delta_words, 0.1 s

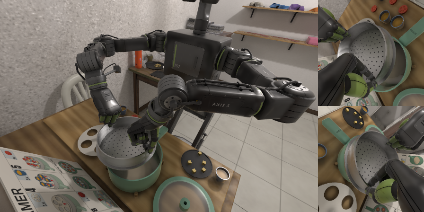R -158 385 398, -21 97 -6, 80 14 -58, 0, tips 15 41 124, 17 52 126, 6 45 63, -10 42 56, -22 41 51. L -5 383 288, 13 94 -32, 78 -29 -56, 0, tips 16 -41 124, 16 -53 126, 6 -45 63, -10 -43 56, -22 -41 51. Base. Camera 1378, 5 59 81, 100 -8 0

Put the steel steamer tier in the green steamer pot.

R left 2 away 1 tipaway 0 open 1t506539476i510459473m500500500r500499500l501499501 L down 1 tipaway 0t505463477i509540473m500500500r500500500l500500500 B497502527
